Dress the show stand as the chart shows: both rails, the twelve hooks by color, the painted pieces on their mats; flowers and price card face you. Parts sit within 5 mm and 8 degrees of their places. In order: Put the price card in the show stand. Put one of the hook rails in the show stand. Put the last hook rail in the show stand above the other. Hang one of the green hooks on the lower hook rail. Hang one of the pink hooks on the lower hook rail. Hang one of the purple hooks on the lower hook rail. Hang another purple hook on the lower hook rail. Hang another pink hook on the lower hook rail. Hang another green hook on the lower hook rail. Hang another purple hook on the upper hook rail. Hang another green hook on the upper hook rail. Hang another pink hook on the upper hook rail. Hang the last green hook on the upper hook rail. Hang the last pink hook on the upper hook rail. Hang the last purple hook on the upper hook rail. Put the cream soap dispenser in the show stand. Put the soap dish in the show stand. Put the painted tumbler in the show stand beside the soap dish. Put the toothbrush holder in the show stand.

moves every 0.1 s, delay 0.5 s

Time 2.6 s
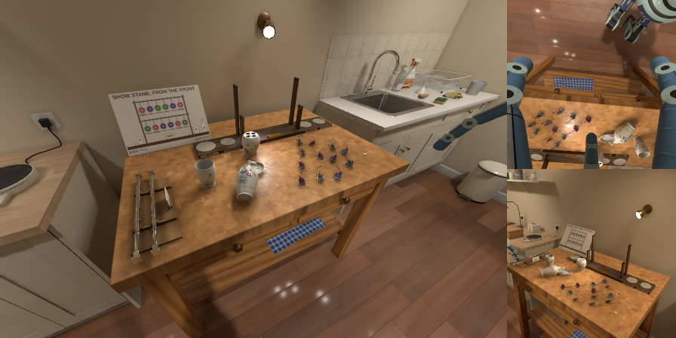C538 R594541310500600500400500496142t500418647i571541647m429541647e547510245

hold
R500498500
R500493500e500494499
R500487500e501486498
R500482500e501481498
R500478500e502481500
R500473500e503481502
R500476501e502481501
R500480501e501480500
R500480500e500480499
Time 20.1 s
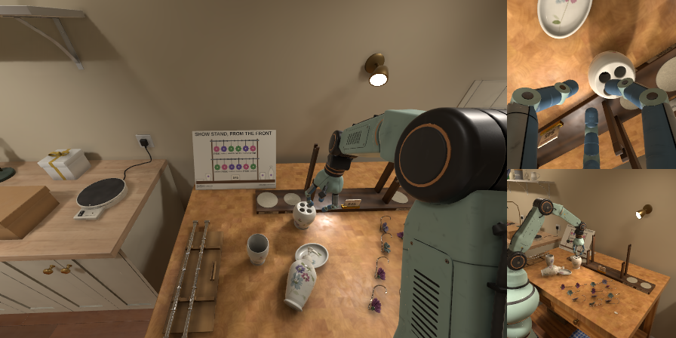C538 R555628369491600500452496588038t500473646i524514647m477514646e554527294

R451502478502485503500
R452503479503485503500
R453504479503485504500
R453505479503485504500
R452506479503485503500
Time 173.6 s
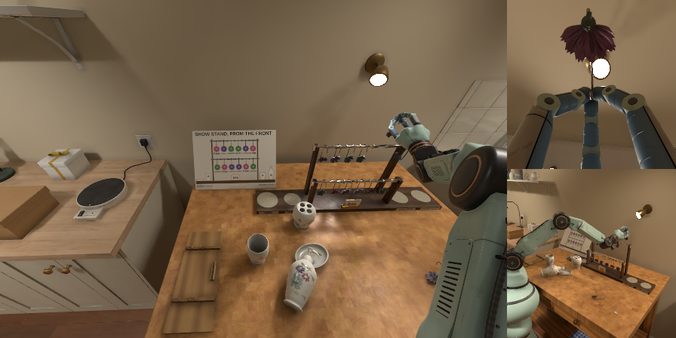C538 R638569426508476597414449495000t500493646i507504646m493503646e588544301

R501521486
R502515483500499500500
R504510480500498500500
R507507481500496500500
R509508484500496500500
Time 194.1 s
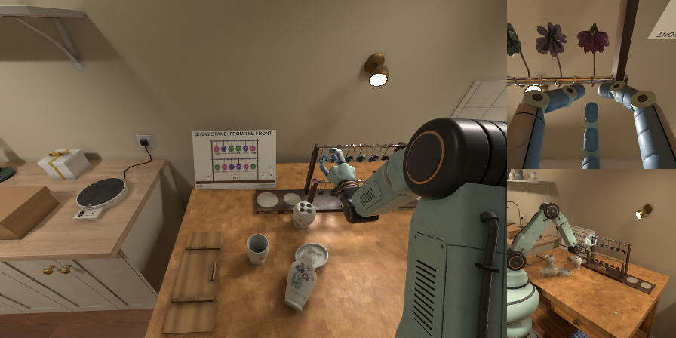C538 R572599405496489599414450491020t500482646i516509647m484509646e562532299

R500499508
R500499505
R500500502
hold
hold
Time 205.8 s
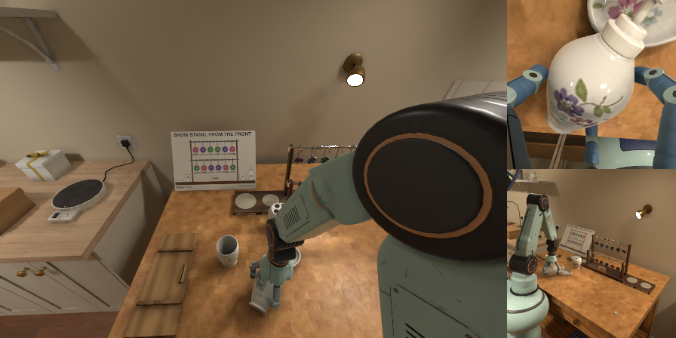C538 R510658312493599491588503453096t500437647i550529646m460524647e533520280

R500489500501500500500t500534495i469473489m525477489
R502478501503501501500
R510468504506504502500
R520463510509507503500i470472489m525477488
R532467516509511502500
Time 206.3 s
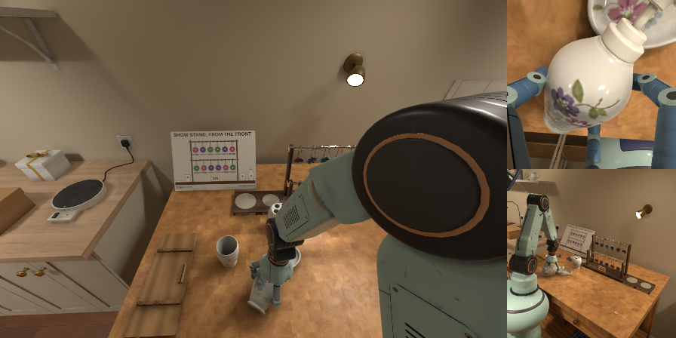C538 R510658312492599491588503453083t500441647i541528646m467523645e533520280

R540474520508514501500i471472489m524477489
R542481522506515500500
R543485523505516500500
R545488524505516499500i472472489m523477489
R546490524505515498500
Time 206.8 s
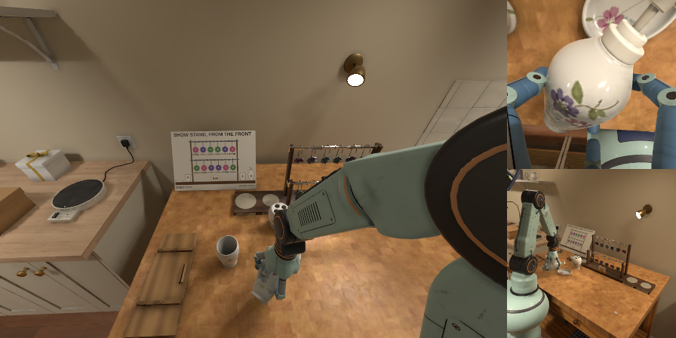C538 R514645315490599500585509449083t500441646i541528646m467523646e540513267

R546491524506512497500
R546493524507510495500i473471490
R545494524507508493500
R546494525508505492500i474471490m522477490
R546495524509503491500
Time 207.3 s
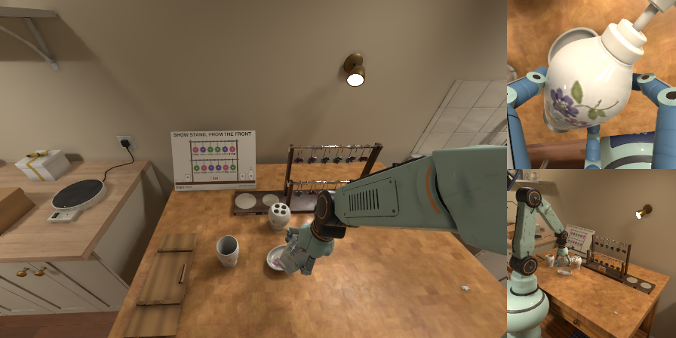C538 R537635327490598515568517428083t500440646i541528646m467522646e548511258

R546496524509501490500
R546497524510499489500
R545497525510498489500i475471490m521476490
R546497525510497489500
R546498524510497489500
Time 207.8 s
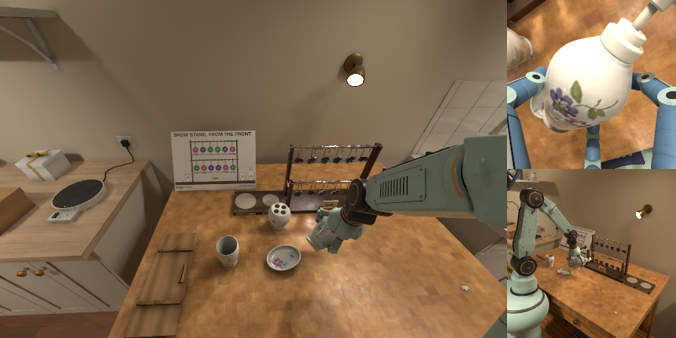C538 R563631340503596528556522420083t500440646i541527646m467522646e551511261

R546499525510496490500m520477490
R546499525509496491500
R547498524509495491500
R547499524509494491500i476471490m519476491
R548500525509493492500
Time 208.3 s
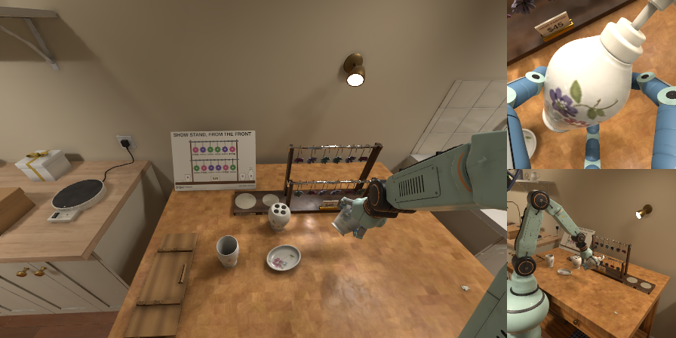C538 R588629354519588544561524425084t500439646i542526646m467522646e555514268

R547500525509492493500
R546501525510491493500i477470491m519476491
R546502526510491493500
R545503526510489493500
R545503526511488493500i478470491m518477491
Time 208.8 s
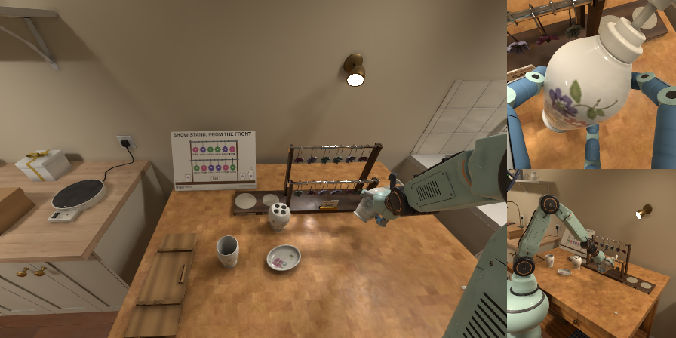C538 R614628368530575560572524434084t500439646i542526646m467521646e565519278

R543504524511487494500
R539505522510486494500
R535505521509485493500i479470491m517477491
R531506520509485493500
R529507520508485493500
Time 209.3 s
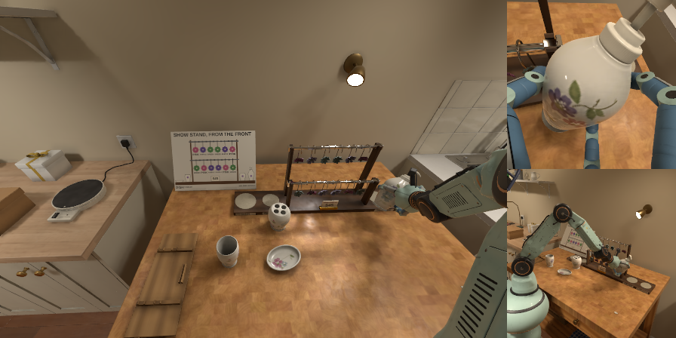C538 R639629382527559576584523452084t500439646i541526646m466521646e582530288

R529508520508486492500
R529511522508487491500i480470491m516476491
R528514524508489491500
R521519524507492492500
R512520520505496494500
